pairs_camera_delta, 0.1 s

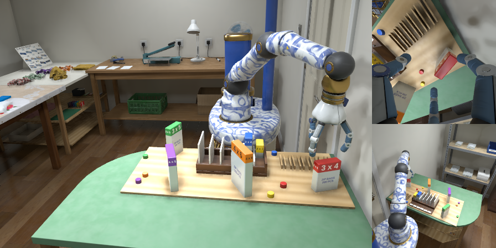R 420 63 957, 3 88 48, 21 47 -86, 101, tips 0 -59 147, 51 30 147, -51 29 146. Base. Camera 596, -5 -92 -38

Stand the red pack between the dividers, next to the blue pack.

position x=+4 y=+10 z=+1 rotation rx=+0.0 ry=+1.3 rz=+0.4 grip=+1 thumb thumb_x=+0 thumb_y=+0 thumb_z=+0 index index_x=+0 index_y=+0 index_z=+0 middle middle_x=+0 middle_y=+0 middle_z=+0 | base forward=+0 left=+0 turn_left=+0.0
